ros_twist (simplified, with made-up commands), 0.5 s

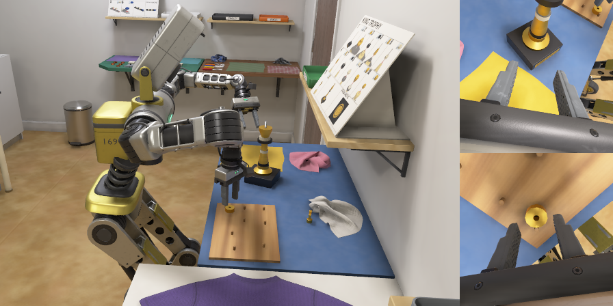R 315 -115 56, 0 0 -100, -63 -78 0, 43. L 400 274 174, 23 -73 -64, -96 -29 0, 47. Base. Camera 284 -1310 751, 2 91 -41, 100 -1 2

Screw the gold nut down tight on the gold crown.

right_twist: {linear: {x: 0.000, y: 0.000, z: -0.016}, angular: {x: 0.00, y: 0.00, z: -0.02}}
right_gripper: {position: 0.043}
left_twist: {linear: {x: 0.000, y: 0.000, z: 0.000}, angular: {x: 0.00, y: 0.00, z: 0.00}}
left_gripper: {position: 0.047}
cmd_vel: {linear: {x: 0.000, y: 0.000}, angular: {z: 0.000}}
